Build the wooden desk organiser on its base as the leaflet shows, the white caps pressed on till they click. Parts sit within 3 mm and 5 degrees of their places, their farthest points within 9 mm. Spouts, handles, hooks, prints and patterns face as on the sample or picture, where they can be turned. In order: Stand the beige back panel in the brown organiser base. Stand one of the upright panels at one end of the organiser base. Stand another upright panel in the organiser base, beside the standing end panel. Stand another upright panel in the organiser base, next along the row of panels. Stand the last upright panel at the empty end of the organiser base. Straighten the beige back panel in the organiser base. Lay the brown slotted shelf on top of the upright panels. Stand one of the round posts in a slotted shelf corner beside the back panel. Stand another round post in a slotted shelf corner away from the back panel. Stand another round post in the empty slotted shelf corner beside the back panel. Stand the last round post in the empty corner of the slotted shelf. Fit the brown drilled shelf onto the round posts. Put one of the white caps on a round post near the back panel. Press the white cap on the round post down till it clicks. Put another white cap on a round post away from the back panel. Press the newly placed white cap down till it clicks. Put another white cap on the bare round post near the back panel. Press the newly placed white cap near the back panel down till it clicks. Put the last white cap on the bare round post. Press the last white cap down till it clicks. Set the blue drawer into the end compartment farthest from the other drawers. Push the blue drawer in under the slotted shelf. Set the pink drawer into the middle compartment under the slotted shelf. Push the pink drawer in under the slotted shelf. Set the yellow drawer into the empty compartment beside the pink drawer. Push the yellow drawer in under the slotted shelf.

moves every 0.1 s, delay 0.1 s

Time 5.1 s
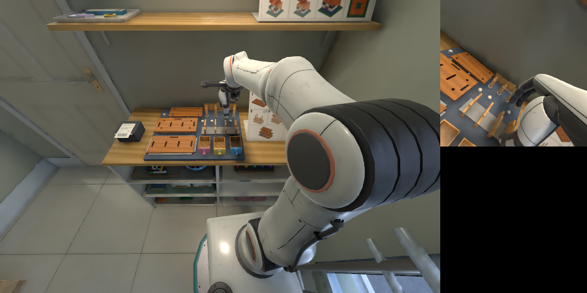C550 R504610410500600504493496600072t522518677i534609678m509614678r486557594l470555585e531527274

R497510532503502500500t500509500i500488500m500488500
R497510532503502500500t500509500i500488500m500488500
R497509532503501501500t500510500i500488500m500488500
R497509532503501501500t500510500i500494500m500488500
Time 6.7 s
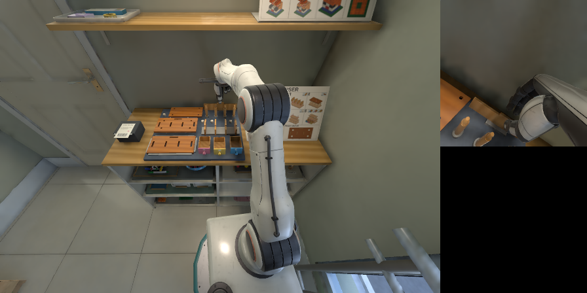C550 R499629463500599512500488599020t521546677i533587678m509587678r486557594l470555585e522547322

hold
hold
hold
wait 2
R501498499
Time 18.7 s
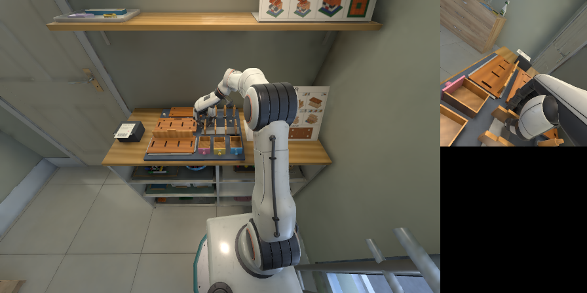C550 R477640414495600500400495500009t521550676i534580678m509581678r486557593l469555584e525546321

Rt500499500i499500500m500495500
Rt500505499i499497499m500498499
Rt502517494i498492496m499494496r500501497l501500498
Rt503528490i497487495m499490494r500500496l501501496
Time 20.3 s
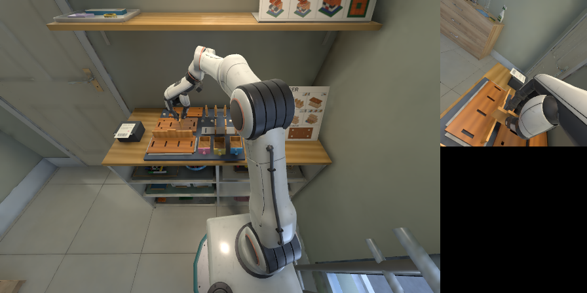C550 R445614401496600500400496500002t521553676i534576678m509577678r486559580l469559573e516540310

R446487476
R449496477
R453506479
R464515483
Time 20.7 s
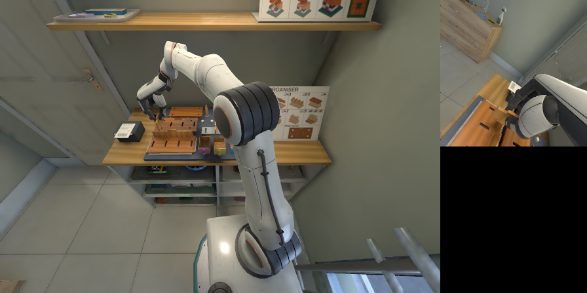C550 R421609391496600500400496500002t521553676i534576678m509577678r486560579l469559572e508540307

R474520488
R483525492
R488530494
R492532496
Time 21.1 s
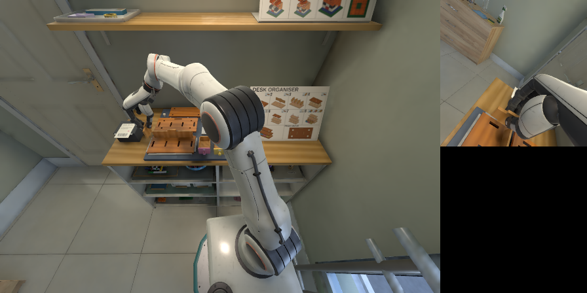C550 R407617386496600500400496500002t521553676i534576678m509577678r486560579l469559572e503542307

R496532497
R499528498
R501521499
R501510499
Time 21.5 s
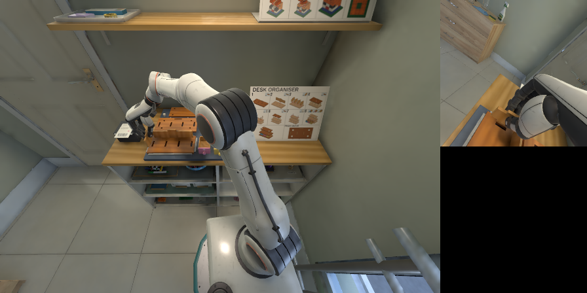C550 R404631384495600500400495500002t521553676i534576678m509577678r486560579l469559572e501544309

hold
hold
hold
R501501504500502500500
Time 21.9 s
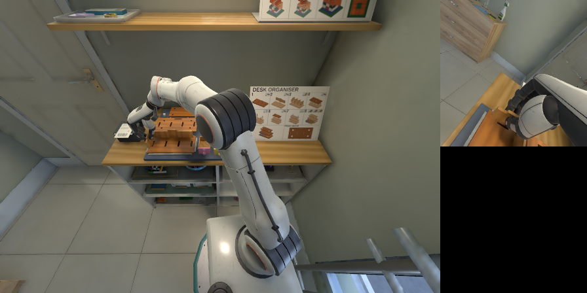C550 R404634384495600500400495500002t521553676i534576678m509577678r486560579l469559572e500545309

R501504507499504500500
R501507506
R501508503500501500500
R501509501500501500500
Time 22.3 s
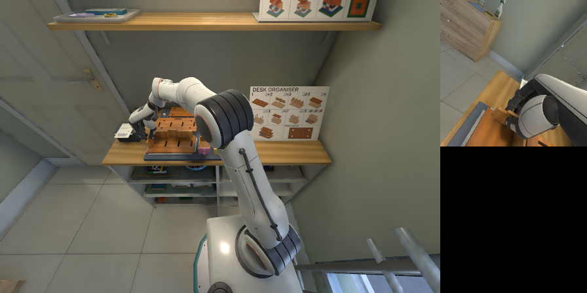C550 R404637387495600499400495504002t521553676i534576678m509577678r486560579l469559572e500546311

R501510499
R501514499
R501516499
R502514499
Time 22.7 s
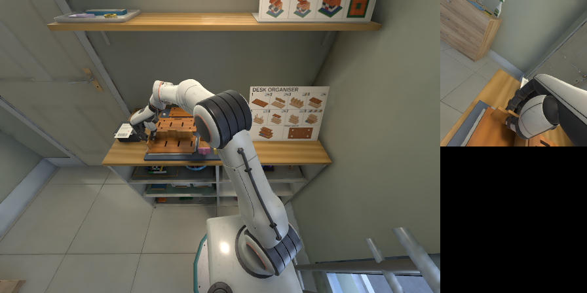C550 R404639387495600499400495505002t521554676i534576678m509577677r486560579l469559572e499547312

hold
hold
R502506499
R502501499t502522492i497490496m499490495r500501500
R502501499t501507498i499496499m500496499
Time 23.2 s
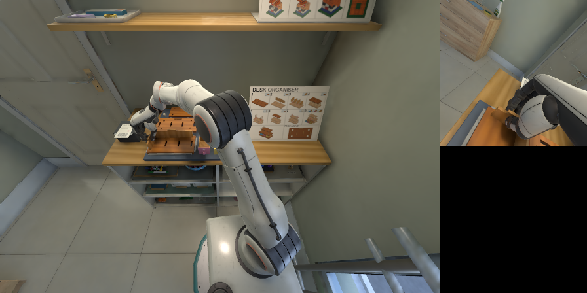C550 R404639387495600499400495505002t521553676i534576678m509577677r486560579l469559572e499547312

R502501499t500499500i500501500m500501500r500499500
Rt500499500i500501500r500499500
Rt500499500i500502500m500502500
Rt500498500i500502500m500502500
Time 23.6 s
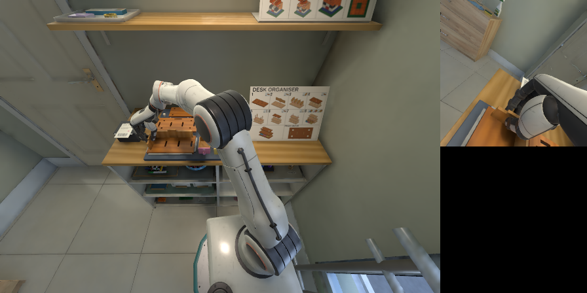C550 R404639387495600499400495505005t521551676i534578678m509579678r486560580l469559572e499547312

Rt500496499i500504499m500504499
hold
Rt500499500i500504500m500503500r500499502l500499502
Rr500498506l501498505
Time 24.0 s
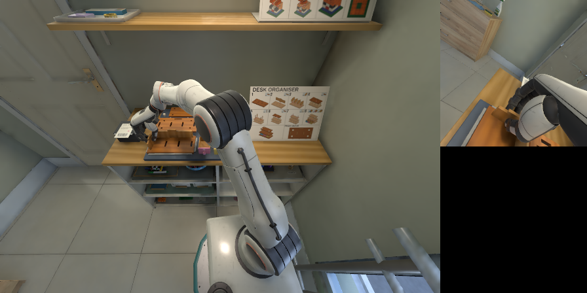C550 R404640387495600499400495505012t521548676i534581677m509583677r486560580l469559572e499547312

R501497499t500498501i500505501m500504501r500499505l500498504
R501490499r500499509l501498507
R501481499i499503500l500499505
R503474500r500499506l500500504
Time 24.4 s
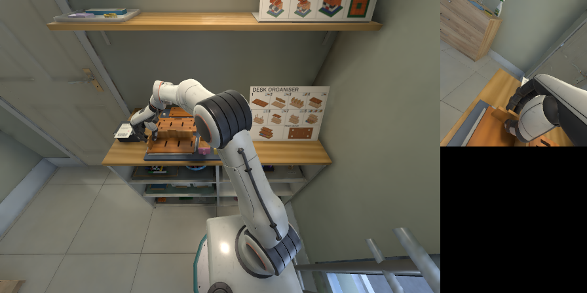C550 R404638387495600499400495505019t521547676i534587678m509586678r486558586l469557578e499546311

R508473502l501500502
R524480507r500500502l501500502
R541489512500499500500l501500502
R553494516l500500502
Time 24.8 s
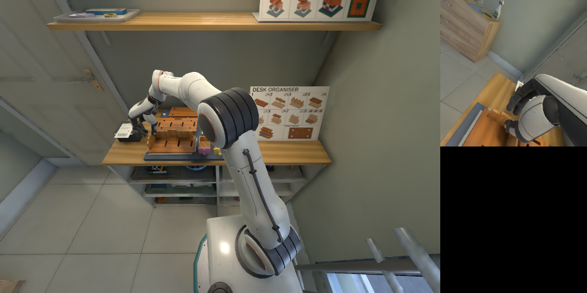C550 R409629388495600499400495505020t521546676i533587678m509587678r486557593l470556583e503544309

R558497518l500499501
R561498518500499500500
R561498518
R561498518
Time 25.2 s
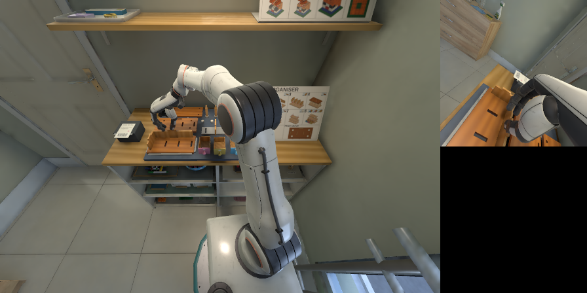C550 R432627396494600500400494504020t521546677i533587678m509587678r486557593l469555584e512540309

R561499519499499498500r499500501
R561499518
R561498518500499499500
R561498518
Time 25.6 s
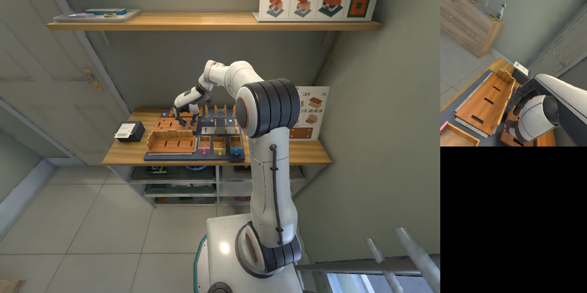C550 R459627404494600500400494503020t521546677i533587678m509587678r486557594l469555584e521540311

R560499519500499499500
R554501517
R546502514
R529506508500499499500
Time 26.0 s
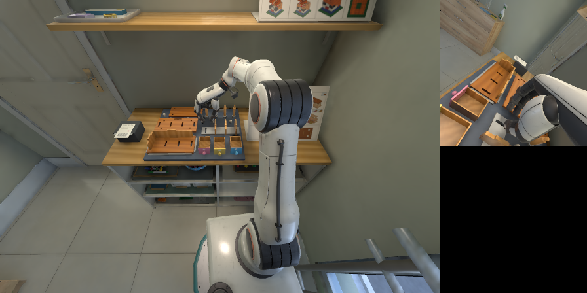C550 R484626412494600500400494501020t521546677i533587678m509587678r486557594l469555584e528542315

R513510503
R504507501
hold
R500499499500500499500
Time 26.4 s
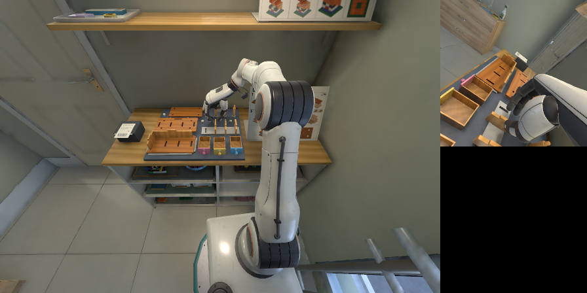C550 R492629414494600500400494501020t521546677i533587678m509587678r486557594l469555584e531543318

hold
R500500499
R501505499
R501511499500499500500
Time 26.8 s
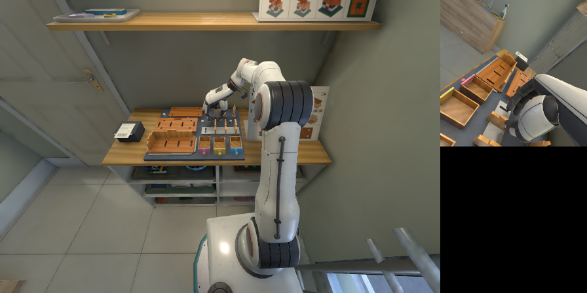C550 R492629414495600500400495501020t521546677i533587678m509587678r486557594l469555584e531544318

R500516499
R500518499
R500516499
R501512499t500503500i500498500m500497500
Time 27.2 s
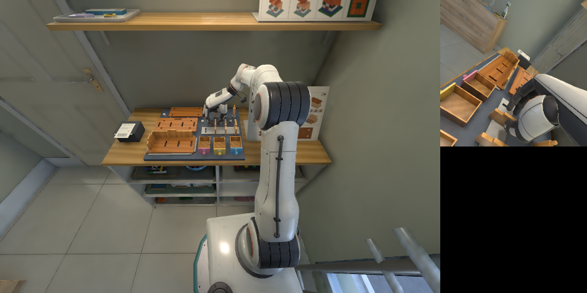C550 R491636414495600500400495500020t521546677i533587678m509587678r486557594l469555584e531545320

R501506499t500505500i500495500m500495500
Rm500495500
Rt500504500i500495500m500495500
Rt500504500i500495500m500495500
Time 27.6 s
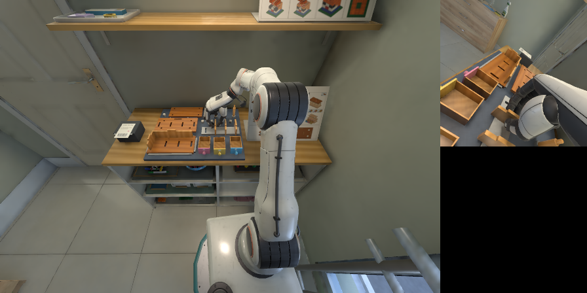C550 R492639414495600500400495500012t521550677i533583678m509583678r486557594l469555584e531546321

Rt500504500i500495500m500495500
Rt500502500i500495500m500494500
Rt501505498i500498499m500497498r500500499
Rt502517494i498493497m499493496r500501496l501501497
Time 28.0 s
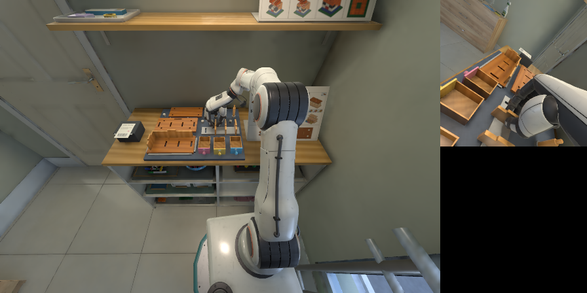C550 R492639414495600500400495500005t521552677i534579679m509578679r486557594l469555584e531545321

Rt503528489i497489495m499489494r500500496l501501496
R500498499t503530488i497487494m499487493r500500496
R500492499i497486494r500500496l501501496
R499483499t503528489r500501496
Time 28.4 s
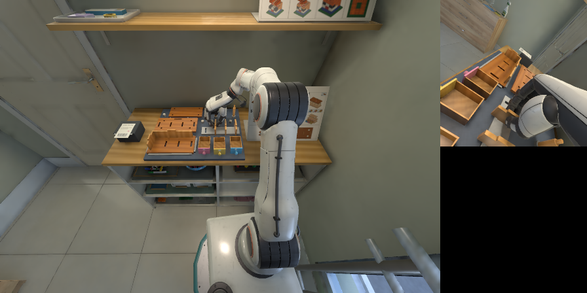C550 R492639414495600500400495500002t521554676i533578678m510577678r486557590l470556581e531545321

R494471496i498487495r500501496l501501497
R487463493r500501496l500501497
R477462489
R468467485r500501496l500501497
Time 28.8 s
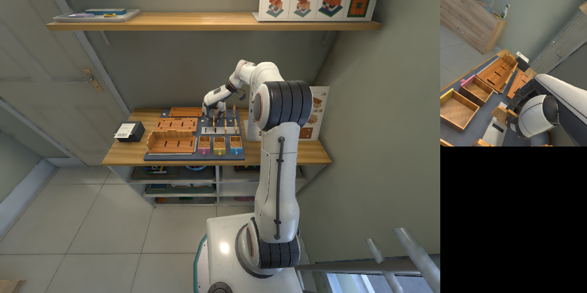C550 R489628413495600500400495500002t521554676i534578677m510577678r486558585l470558576e530543317

R461471482
R456474480r500501497l500501497
R453478479
R451480477r499502498
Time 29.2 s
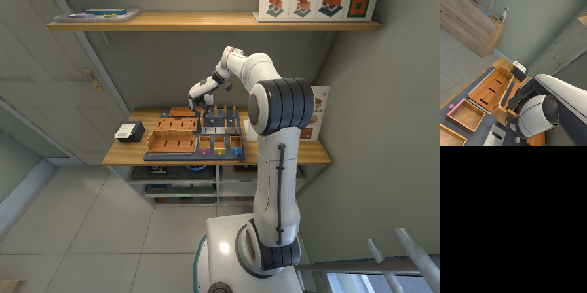C550 R472615406495600500400495500002t521554676i534578677m510578678r486559581l469559573e525538310

R451482477
R450485477
R450491477
R451498477
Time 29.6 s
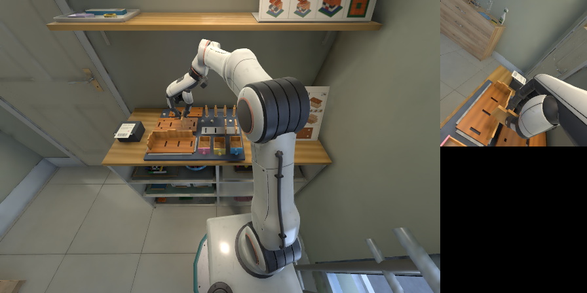C550 R450608396496600500400496500002t521554676i534578677m510578678r485560579l469559572e519536305

R458507480
R466514484
R475520488
R482522491
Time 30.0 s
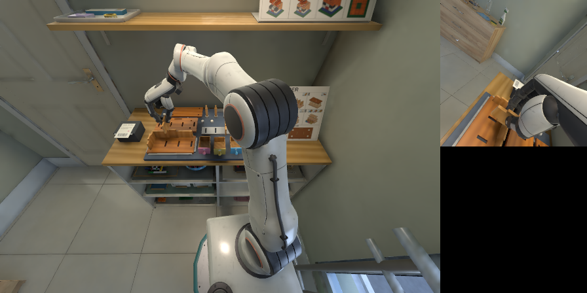C550 R430610388496600500400496500002t521554676i534578677m510578678r485560579l469559572e513536302

R488526494
R492529495
R495531496
R497529498
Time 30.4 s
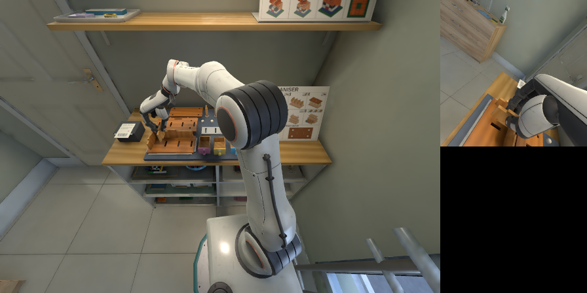C550 R423622385496600500400496500002t521554676i534578677m510578678r485560579l469559572e510538303

R499524499
R501518499
R502508499
hold
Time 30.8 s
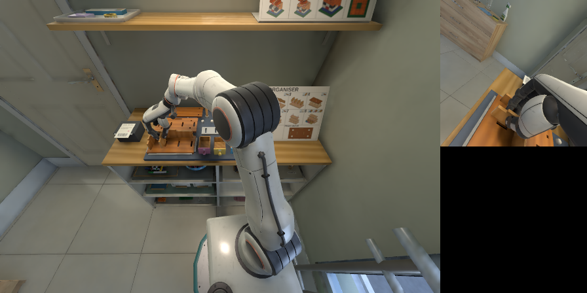C550 R422633385495600500400495500002t521554676i534578677m510578678r485560579l469559572e509539306

R501498499
hold
R501499500
R500501503
R500504506
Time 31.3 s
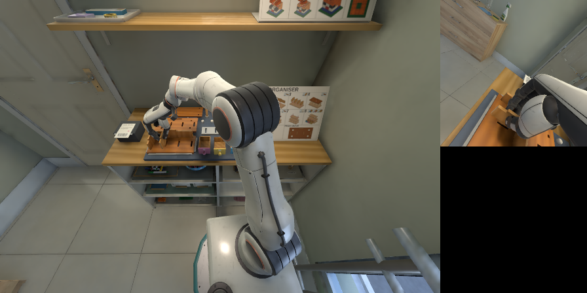C550 R422634385495600500400495500002t521554676i534578677m510578678r485560579l469559572e509539306

R500507505
R501508503
R501509501501500500500
R501510499
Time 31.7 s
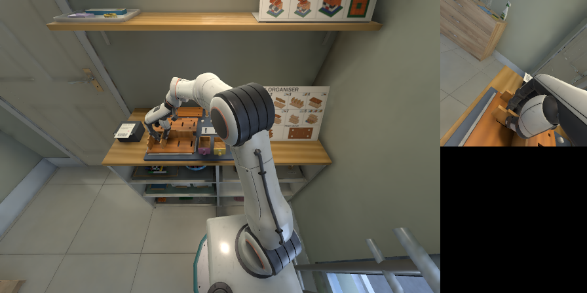C550 R422637387495600500400495500002t521554676i534578677m510578678r485560579l469559572e508541308

R501514498
R502515499
R502512499
hold
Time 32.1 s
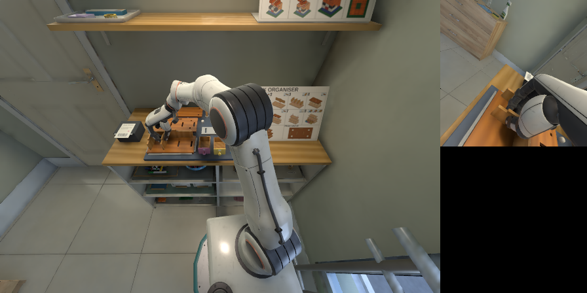C550 R421639387495600501400495500002t521555676i534578677m510578677r485560579l469559572e507541309

hold
R502506499
R502501499t502521492i497490496m498490495
Rt501507498i499497499m499496499
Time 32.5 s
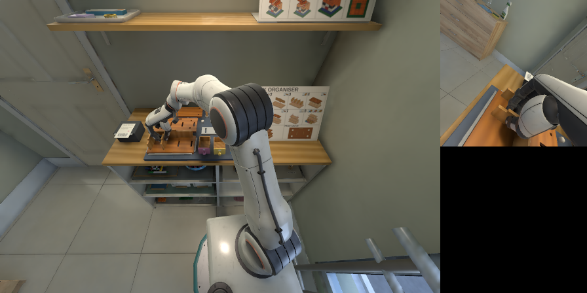C550 R422639387495600501400495500002t521555676i534578677m510578677r485560579l469559572e507541309

R501501499t500499500i500501500m501500500
Rt500499500m501501500
Rt500499500i500502500m500502500
Rt500498500i500502500m500502500
Rt500497500i500503500m500503500
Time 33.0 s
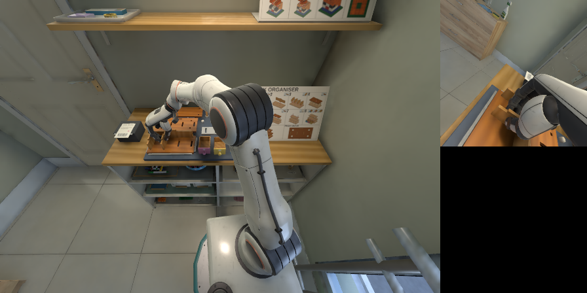C550 R422640387495600500400495500006t521552676i534580678m510580678r485560579l469559572e507541309

hold
Ri500502500m499503500r500500504l501498505
Ri500502500r501498505l500498505
R501497500t500498500i500503500m499503500r501498510l500497508
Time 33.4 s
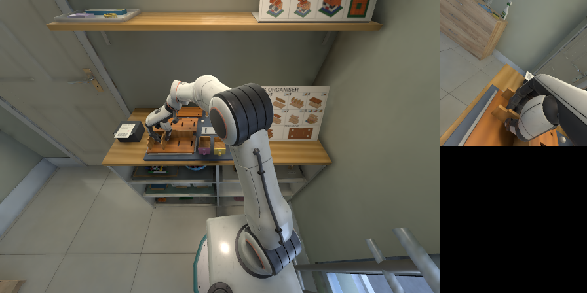C550 R422640387495600500400495500012t521549676i534583678m510583678r486560580l469559573e507541308

R501490500t500497500i500504500m500503500l500499505
R501482499m500503500r499500505l501500504
R502475499500501500500r499500503l501500502
R504473500500503500500r500500503l501500502
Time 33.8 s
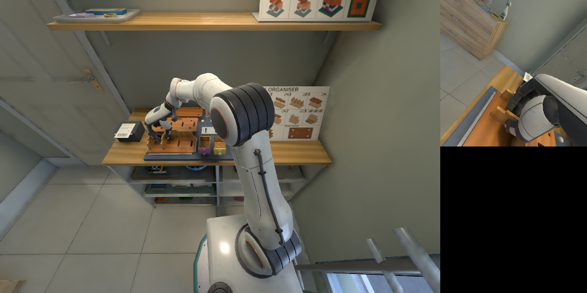C550 R422636387495600500400495500018t521547676i534587678m509587678r486558590l469556581e508541308

R512480503500512500500l500500502
R521489505500521500500r500499502l500500502
R527494507500527500500
R529497508500530500500l501499501
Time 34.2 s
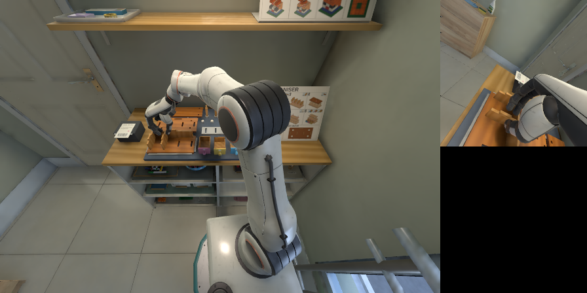C550 R427628389495600501402495518019t521547676i534587678m509587678r486558593l469556583e512536301

R529498508501531500500
R529498508501530499500
R527498507501527499500
R524499507501524499500
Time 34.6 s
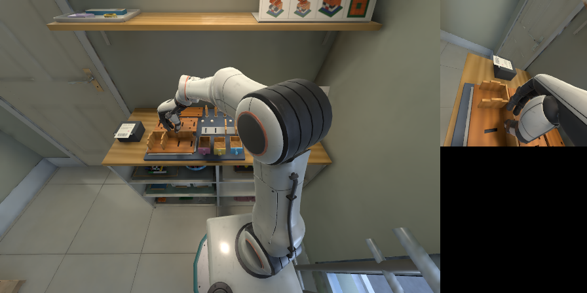C550 R439627393495600502420495559019t521547676i534587678m509587678r486557594l470555584e519531290

R522499506501522498500
R521499506501522498500
R519498506501521499500
R519499505501521499500
